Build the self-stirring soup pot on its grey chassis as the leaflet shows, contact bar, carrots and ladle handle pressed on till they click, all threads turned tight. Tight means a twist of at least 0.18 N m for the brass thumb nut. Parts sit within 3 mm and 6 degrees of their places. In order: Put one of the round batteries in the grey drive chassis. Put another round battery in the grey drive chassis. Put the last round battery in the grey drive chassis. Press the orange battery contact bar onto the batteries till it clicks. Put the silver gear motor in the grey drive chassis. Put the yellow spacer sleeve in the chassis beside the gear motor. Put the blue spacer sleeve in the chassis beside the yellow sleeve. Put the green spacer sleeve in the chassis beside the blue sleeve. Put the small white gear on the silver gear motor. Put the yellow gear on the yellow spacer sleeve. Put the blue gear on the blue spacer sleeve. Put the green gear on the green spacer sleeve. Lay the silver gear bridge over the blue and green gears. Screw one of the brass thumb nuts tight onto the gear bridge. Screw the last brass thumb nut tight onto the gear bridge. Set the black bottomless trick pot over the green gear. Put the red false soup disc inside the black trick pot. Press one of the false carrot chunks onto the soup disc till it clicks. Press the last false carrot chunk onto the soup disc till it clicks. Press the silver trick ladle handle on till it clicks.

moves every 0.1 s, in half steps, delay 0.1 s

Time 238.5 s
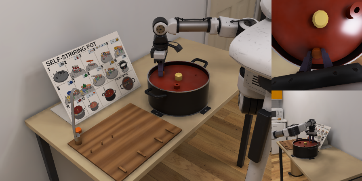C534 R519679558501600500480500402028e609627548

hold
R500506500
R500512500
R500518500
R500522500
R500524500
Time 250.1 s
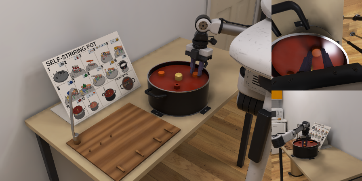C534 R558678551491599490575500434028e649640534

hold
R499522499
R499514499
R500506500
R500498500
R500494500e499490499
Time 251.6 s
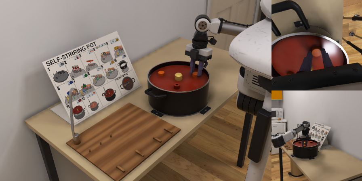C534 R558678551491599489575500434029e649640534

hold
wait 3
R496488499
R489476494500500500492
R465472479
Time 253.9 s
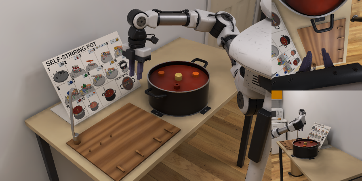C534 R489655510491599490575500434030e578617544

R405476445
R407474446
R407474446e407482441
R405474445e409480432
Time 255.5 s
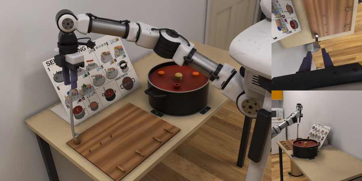C534 R434641477490599490574500433030e522615502

R494524494
R493542493
R492552494
R494556494e499520516
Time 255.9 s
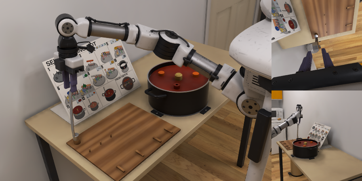C534 R433646476490599490574500432030e522618504

R494556494e500518514
R496546496
R497534497
R499518499
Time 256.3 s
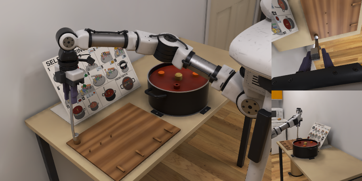C534 R432657475491599490574500432030e522622506

hold
hold
R500500500500500500470
hold
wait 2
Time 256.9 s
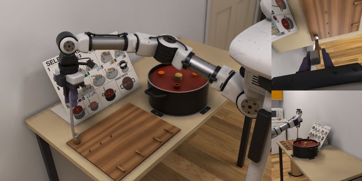C534 R432659475490599490574500432030e522623507

hold
hold
hold
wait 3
R500486500
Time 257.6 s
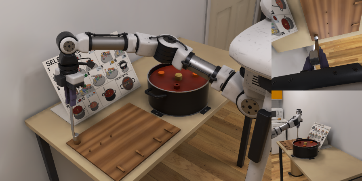C534 R432659475490599490574500432016e522623507

R500468500
R504442501500498500500
R514426506500494500500
R535432518500484500500e523466511
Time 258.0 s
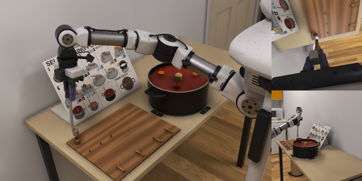C534 R433651475491599490574500433016e521621505

R557448531500474500500e543470542
R575460541500466500500e555478564
R584460544500460500500e561484566
R588460545500458500500e564486564
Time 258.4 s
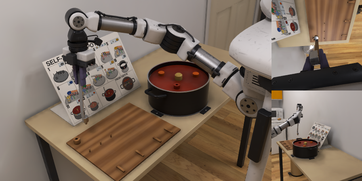C534 R445641482493599488586500449016e529615512

R588460545500460500500e562488556
R589460547499460499500e562492551
R589462547499458499500e562494548
R589466547500458500500e564498547
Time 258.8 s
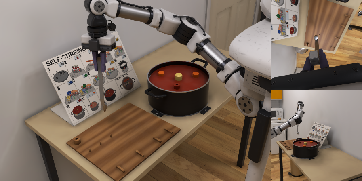C534 R463633491496599487597500475016e542613524

R589472547500460500500e562502545
R591478548499460499500e562508542
R592484549499458499500e567510541
R593490551500458500500e575504538
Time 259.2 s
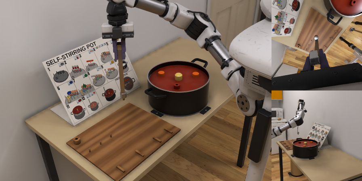C534 R481628501500599486600500504016e555613533

R593496551500458500500e586494532
R593498551500460500500e596486525
R595498549500460500500e600484518
R596498551500458500500e602482511
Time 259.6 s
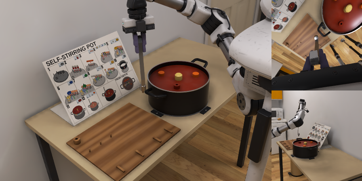C534 R500627511504599487595500532016e572612540

R596500551500458500500e602480503
R593500551500460500500e602478494
R592498549500460500500e598478487
R585496545501464499500e588480483
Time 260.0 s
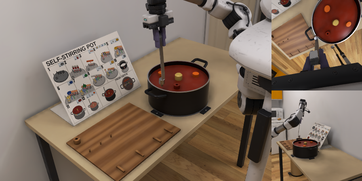C534 R519627522508599489581500558016e594608541

R574500539501468499500e575484481
R547506527500478500500e549494490
R525512514499488499500e525506500
R508510506e508508503
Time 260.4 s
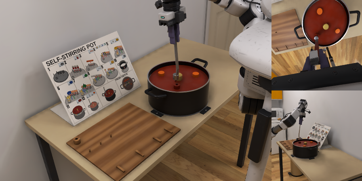C534 R532628529510599491568500573016e609606538

hold
hold
R500498500
R500500500
R500506500
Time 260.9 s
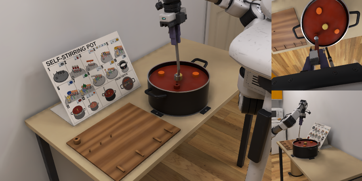C534 R533629529511599491567500574016e610607539

R500512500
R500518500
R500520500
R500520500500498500500
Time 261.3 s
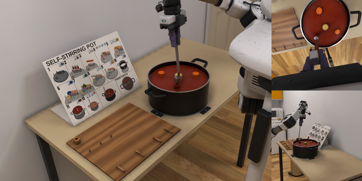C534 R533632529511599491567500574016e610608539

R500518500e506506503
R500512500
hold
hold
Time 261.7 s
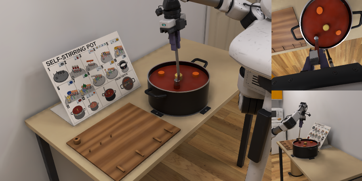C534 R533635529511599491567500574016e611609540

hold
R500506500
R500512500
R500518500
R500522500
R500522500
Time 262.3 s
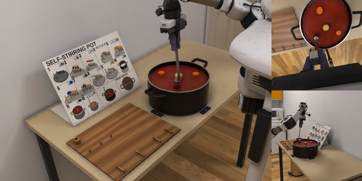C534 R533635529511599491567500574016e611610540

R501524501
hold
R501522501
R500514500
R500506500
R501500501e503496497
